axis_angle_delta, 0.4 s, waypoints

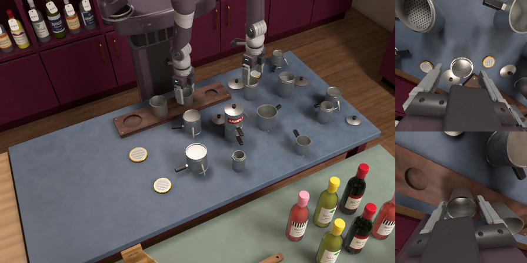R 292 -31 882, 0 0 -100, 57 -82 0, 75. L 376 241 937, 0 0 -100, 41 -91 0, 88. Base. Camera 1460 -472 1972, -63 26 -73, 43 90 -5

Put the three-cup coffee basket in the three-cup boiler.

right position: 0.0 0.0 0.0; gripper: 7.9
left position: -0.2 -0.4 -3.4; rotation: -0.09 -0.99 -0.14 0.3; gripper: 4.7
base: 0.0 0.0 0.0
